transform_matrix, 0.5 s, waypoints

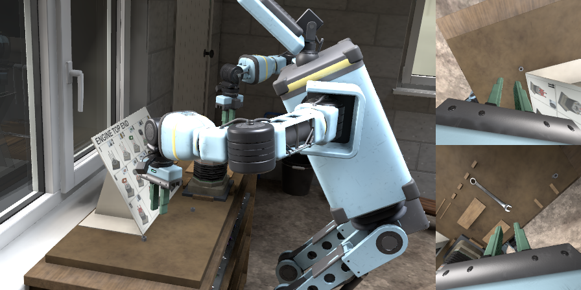R 411 -357 183, 0 0 -100, -55 -83 0, 25. L 464 372 131, 0 2 -100, 87 -49 -1, 24. Base. Camera 128 1473 665, 16 -94 -29, -98 -19 7
right matrix: 0.832 -0.555 0.001 0.411 -0.555 -0.832 -0.004 -0.357 0.003 0.002 -1.000 0.183; gripper: 0.025
left matrix: 0.487 0.874 0.004 0.464 0.873 -0.487 0.019 0.372 0.019 -0.006 -1.000 0.131; gripper: 0.024
base: 0.000 0.000 0.000

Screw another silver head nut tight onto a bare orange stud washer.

right matrix: 0.783 -0.622 -0.002 0.395 -0.622 -0.783 -0.015 -0.468 0.008 0.013 -1.000 0.126
left matrix: -0.259 0.966 -0.007 0.501 0.966 0.260 0.010 0.366 0.012 -0.004 -1.000 0.086
